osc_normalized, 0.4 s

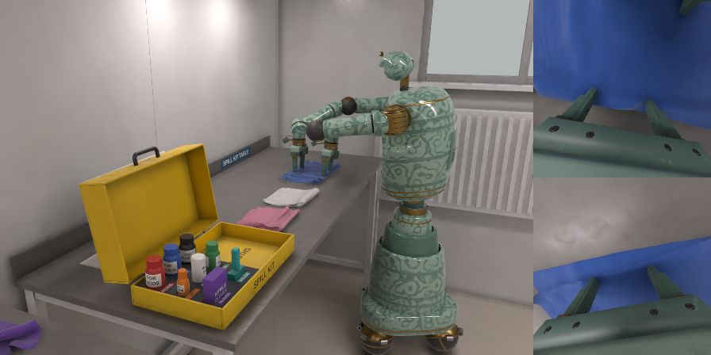R 572 29 18, 0 1 -100, -1 -100 -1, 86. L 423 30 17, 12 1 -99, 1 -100 -1, 85. Base. Camera -260 2138 667, 41 -86 -30, -90 -43 -1

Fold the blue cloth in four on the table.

[-0.002, 0.000, -0.036, 0.000, 0.000, 0.000, -0.51, 0.003, 0.000, -0.025, 0.000, 0.000, 0.000, -0.55, 0.000, 0.000, 0.000]
